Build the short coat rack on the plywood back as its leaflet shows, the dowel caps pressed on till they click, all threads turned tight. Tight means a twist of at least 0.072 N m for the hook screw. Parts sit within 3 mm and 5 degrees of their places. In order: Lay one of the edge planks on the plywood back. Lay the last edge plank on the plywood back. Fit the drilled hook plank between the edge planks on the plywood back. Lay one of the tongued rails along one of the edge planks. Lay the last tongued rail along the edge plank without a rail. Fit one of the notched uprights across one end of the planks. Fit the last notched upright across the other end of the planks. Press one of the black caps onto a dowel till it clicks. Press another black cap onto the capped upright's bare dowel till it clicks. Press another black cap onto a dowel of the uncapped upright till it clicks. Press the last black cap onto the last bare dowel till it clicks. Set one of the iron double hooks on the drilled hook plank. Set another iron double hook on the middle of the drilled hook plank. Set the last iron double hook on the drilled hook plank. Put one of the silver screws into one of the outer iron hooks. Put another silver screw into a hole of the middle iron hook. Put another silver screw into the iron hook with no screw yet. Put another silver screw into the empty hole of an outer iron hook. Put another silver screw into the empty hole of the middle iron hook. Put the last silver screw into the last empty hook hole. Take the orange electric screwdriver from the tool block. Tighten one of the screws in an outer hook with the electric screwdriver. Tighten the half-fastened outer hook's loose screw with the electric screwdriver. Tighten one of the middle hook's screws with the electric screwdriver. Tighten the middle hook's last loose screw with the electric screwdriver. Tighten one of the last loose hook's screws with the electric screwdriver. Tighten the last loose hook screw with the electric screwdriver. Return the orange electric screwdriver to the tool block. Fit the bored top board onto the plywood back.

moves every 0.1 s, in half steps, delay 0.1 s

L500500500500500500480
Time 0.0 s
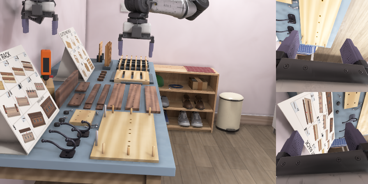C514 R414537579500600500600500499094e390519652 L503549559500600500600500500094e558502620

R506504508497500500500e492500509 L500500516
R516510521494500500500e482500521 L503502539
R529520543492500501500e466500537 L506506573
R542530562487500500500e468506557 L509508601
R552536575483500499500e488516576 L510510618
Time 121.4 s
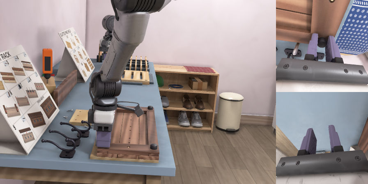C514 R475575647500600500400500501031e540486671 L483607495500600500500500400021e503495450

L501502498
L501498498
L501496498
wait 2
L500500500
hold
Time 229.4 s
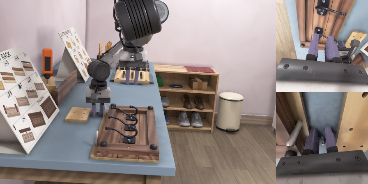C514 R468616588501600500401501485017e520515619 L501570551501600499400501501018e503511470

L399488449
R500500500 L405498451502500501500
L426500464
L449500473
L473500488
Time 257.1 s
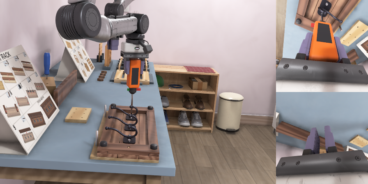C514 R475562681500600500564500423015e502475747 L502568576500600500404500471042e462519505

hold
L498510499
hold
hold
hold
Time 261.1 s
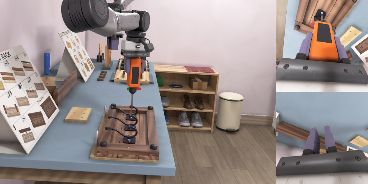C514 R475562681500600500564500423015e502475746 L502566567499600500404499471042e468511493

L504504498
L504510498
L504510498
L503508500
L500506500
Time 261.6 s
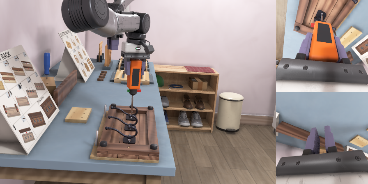C514 R475562681500600500564500423015e502475746 L503567566499600500404499471042e468511493

L501508498
hold
hold
L500508500
hold
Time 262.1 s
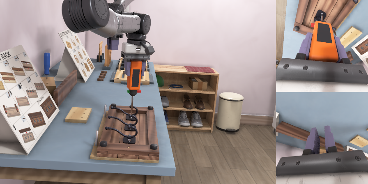C514 R475562681500600500564500423015e502475746 L503568566498600500404499471042e468511493

L500510500500502497500
hold
L501510498500500497500
hold
hold
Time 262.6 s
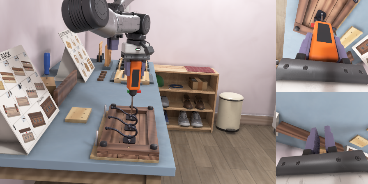C514 R475562681500600500564500423015e502475746 L503568567499600500404499472042e468511493

hold
hold
hold
hold
hold
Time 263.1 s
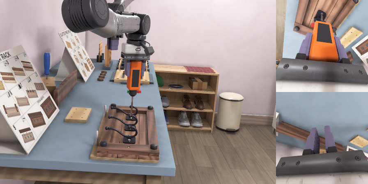C514 R475562681500600500564500423015e502475746 L503568566499600500404499471042e468511493

hold
L501510498
hold
hold
hold
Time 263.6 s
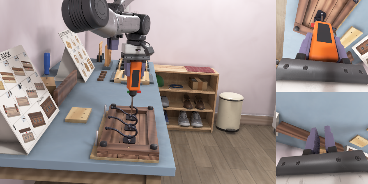C514 R475562681500600500564500423015e502475746 L503568566499600501404499471042e468511493

hold
hold
hold
hold
hold
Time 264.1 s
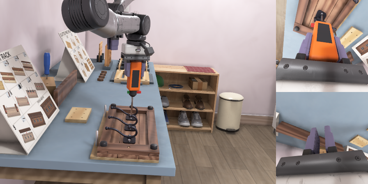C514 R475562681500600500564500423015e502475746 L503569566499600501404499471042e468511493

L501510498
hold
hold
hold
hold
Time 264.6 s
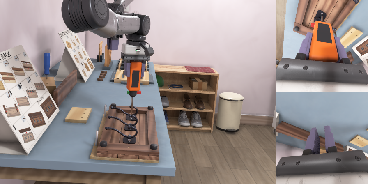C514 R475562681500600500564500423015e502475746 L503569566499600500404499471042e468511493

hold
hold
hold
hold
hold
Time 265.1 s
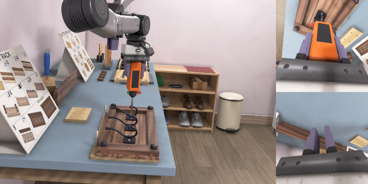C514 R475562681500600500564500423015e502475746 L503569566499600501404499471042e468511493

hold
hold
hold
hold
hold
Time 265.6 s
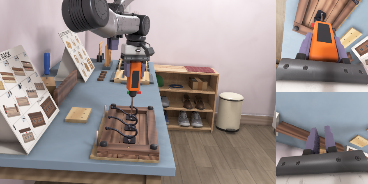C514 R475562681500600500564500423015e502475746 L503569566499600501405499470042e468511493

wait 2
L503504500498500499500
L501498498498496499500
L500490500500496497500
L500482497
L502472488
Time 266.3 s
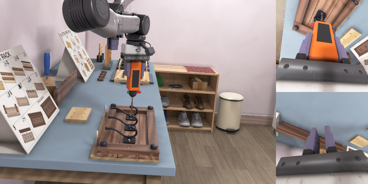C514 R475562681500600500564500423015e502475747 L503568566500600501405500468042e469511493

L500472472500502500500e494480476
L498482441500504500500e486458452
L496496418498506499500e486440436
L498508428e490446450
L498514456500504500500
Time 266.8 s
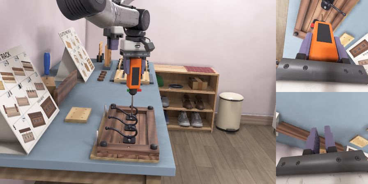C514 R475562681500600500564500423015e502475747 L502564552501600500404501471042e467502483

L500510482
hold
L501498498
hold
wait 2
L499502502
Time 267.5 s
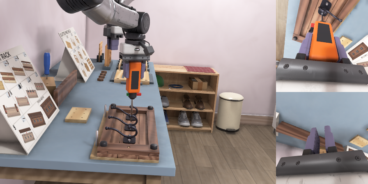C514 R475562681500600500564500423015e502475746 L502566548501600500404501472042e466497479

L496508502
L497510500
L500508500
L502506501
L500508500
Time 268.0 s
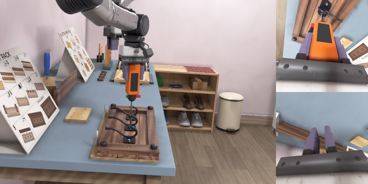C514 R475562681500600500564500423015e502475746 L502568549501600500404501472042e466498479

hold
hold
hold
hold
L500508500
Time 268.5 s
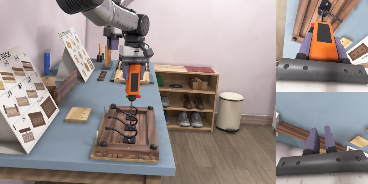C514 R475562681500600500564500423015e502475746 L502568549500600500404500472042e466498479

hold
hold
L500508500
hold
L500510500
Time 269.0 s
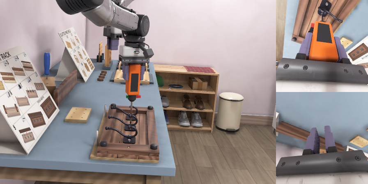C514 R475562681500600500564500423015e502475746 L502568549500600500404500472042e466498479

hold
hold
hold
hold
hold
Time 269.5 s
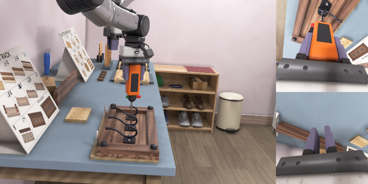C514 R475562681500600500564500423015e502475746 L502568549500600500404500472042e466498479

hold
hold
hold
L499510502
hold
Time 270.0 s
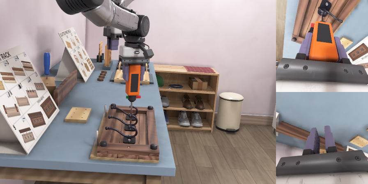C514 R475562681500600500564500423015e502475746 L502568549500600500404500472042e466498479

hold
hold
hold
L500510500
L500510500500500500500
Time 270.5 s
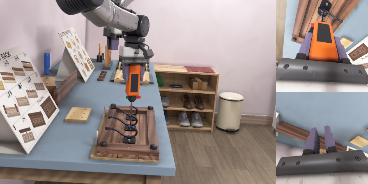C514 R475562681500600500564500423015e502475746 L502568549500600500404500472042e466498480

hold
hold
hold
hold
hold
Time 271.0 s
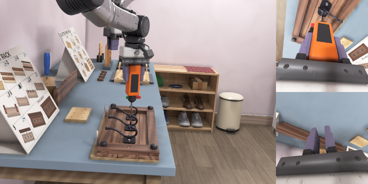C514 R475562681500600500564500423015e502475746 L502569549500600500404500472042e466498480

hold
hold
hold
hold
hold
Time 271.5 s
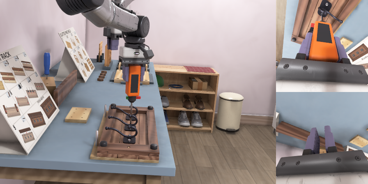C514 R475562681500600500564500423015e502475746 L502569549500600500404500471042e466498480

hold
hold
hold
hold
hold
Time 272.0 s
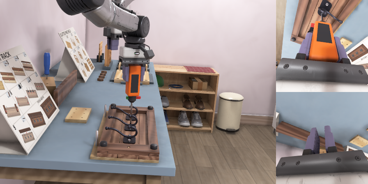C514 R475562681500600500564500423015e502475746 L502569549500600499405500470042e466498480

hold
L498504499500500500500
L500498500500496500500
L500492500500496500500
L502482501
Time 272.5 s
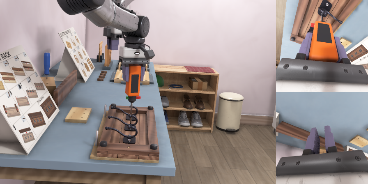C514 R475562681500600500564500423015e502475746 L502569549500600500405500468042e467498479

L510472501
L523472498500502500500
L538482495500506500500
L547492487500506500500e535492493
L536498470500504500500e528476479
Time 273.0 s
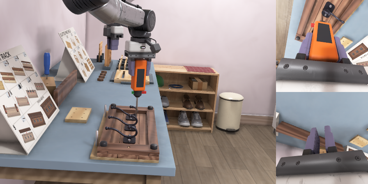C514 R475562681500600500564500423015e502475746 L508564548500600500405500470042e470497479

L513500453500502500500
L481500458
L461500472
L455506488
L463512498
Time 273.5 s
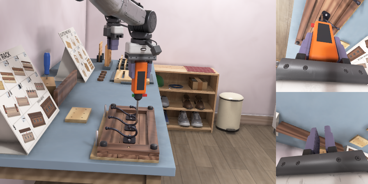C514 R475562681500600500564500423015e502475747 L506564539500600500404500471042e471489472

L482508500
L494502500
hold
hold
hold
L501502498
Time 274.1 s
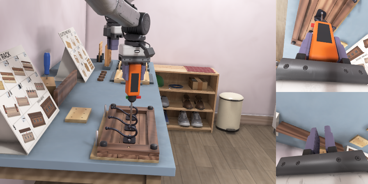C514 R475562681500600500564500423015e502475747 L502566539500600500404500471042e469488472

L500506500
L500508500
L500508500
L500508500
L500506500
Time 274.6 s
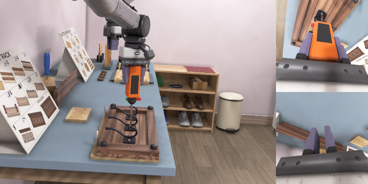C514 R475562681500600500564500423015e502475746 L502568539500600500404500471042e469489472

L498508499
hold
hold
L500508500
hold
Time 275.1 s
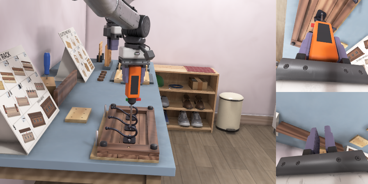C514 R475562681500600500564500423015e502475746 L502568539500600500404500471042e469489472

hold
hold
L500508500
hold
hold
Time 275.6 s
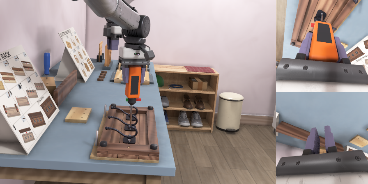C514 R475562681500600500564500423015e502475746 L502568539500600500404500471042e469489472

L498508499
hold
hold
L500510500
hold
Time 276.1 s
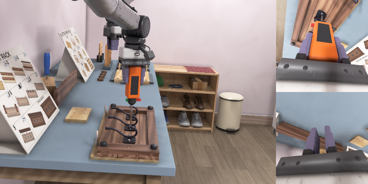C514 R475562681500600500564500423015e502475746 L502568539500600500404500471042e469489472

hold
hold
hold
hold
hold
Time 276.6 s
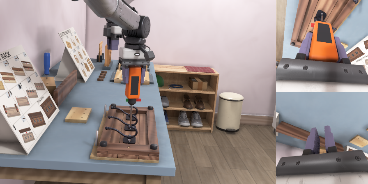C514 R475562681500600500564500423015e502475746 L502568539500600500404500471042e469489472

hold
hold
L500510500
hold
hold
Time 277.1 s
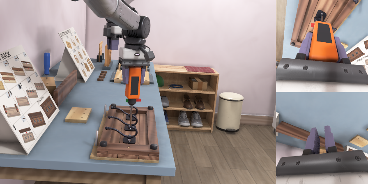C514 R475562681500600500564500423015e502475746 L502569539500600500404500471042e469489472

hold
hold
hold
hold
hold
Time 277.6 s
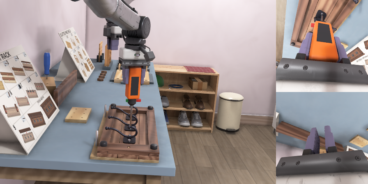C514 R475562681500600500564500423015e502475746 L502569539500600500404500471042e469489472

hold
hold
hold
hold
hold
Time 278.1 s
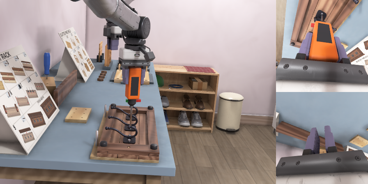C514 R475562681500600500564500423015e502475746 L502569539500600500404500471042e469489473

hold
hold
hold
hold
hold
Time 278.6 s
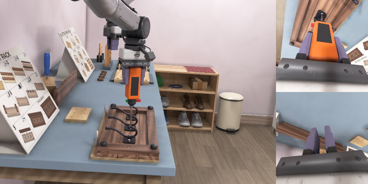C514 R475562681500600500564500423015e502475746 L502569539500600500405500469042e469489472

hold
L500504500500500500500
L500498500500496500500
L500492500
L500484497
L500472487
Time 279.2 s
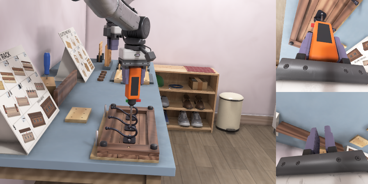C514 R475562681500600500564500423015e502475747 L502569539500600500405500468042e469489472

L502470470500502500500e495462478
L500482440500504500500
L497496417500506500500
L499506426
L499512455500502500500
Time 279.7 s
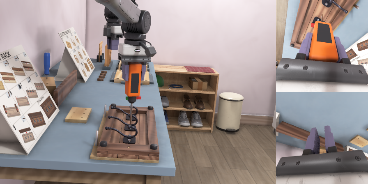C514 R475562681500600500564500423015e502475746 L502564527500600500404500470042e469476465

L500510482500502500500
hold
hold
L500498500
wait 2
L500502500
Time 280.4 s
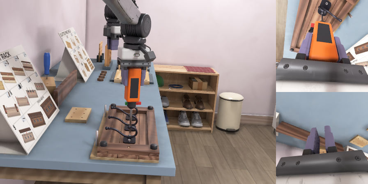C514 R475562681500600500564500423015e502475746 L502566521500600500404500472042e469472463

L500506500
L500508500
L500508500
L500508500
L500506500
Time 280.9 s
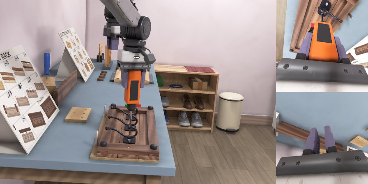C514 R475562681500600500564500423015e502475746 L502568521500600500404500472042e469473464

L500508500
hold
hold
L499508502
hold
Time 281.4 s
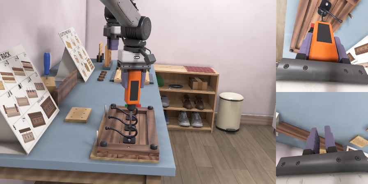C514 R475562681500600500564500423015e502475746 L502568521500600500404500471042e469473464

hold
L500508500
hold
hold
L499508502
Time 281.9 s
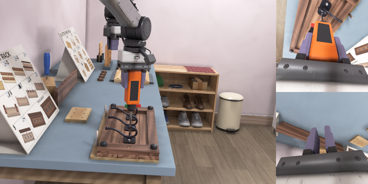C514 R475562681500600500564500423015e502475746 L502568521500600500404500471042e469474464

hold
L500508500
hold
L500508500
hold
